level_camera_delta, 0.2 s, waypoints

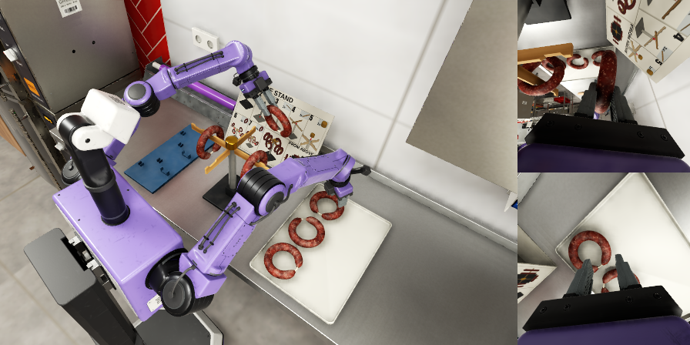R 309 968 747, 20 97 15, 39 6 -92, 42. L 67 772 972, 54 76 -36, 73 -22 64, 28. Base. Camera 1104, 3 75 66, 100 -4 0

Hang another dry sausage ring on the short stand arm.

R506559505497503491500 L473527529493486515472 B500500500
